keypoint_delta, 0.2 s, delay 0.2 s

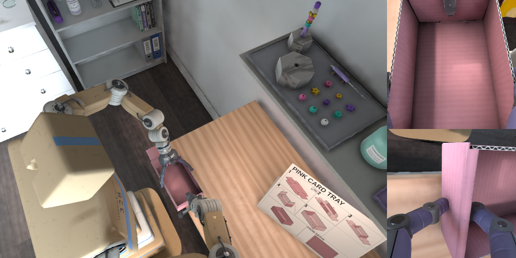R 20 1260 287, -18 94 30, -48 -35 80, 4, tips 0 -10 144, 0 11 146. L -45 1243 399, 34 74 -58, -86 0 -51, 126, tips 0 80 144, 0 -79 144. Base. Camera 2058, 2 88 47, 100 -3 0

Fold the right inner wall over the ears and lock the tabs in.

R500496501498499504502502497t500520490i500471482 L498506500501501500501501501t500496502i500506503 B500500500
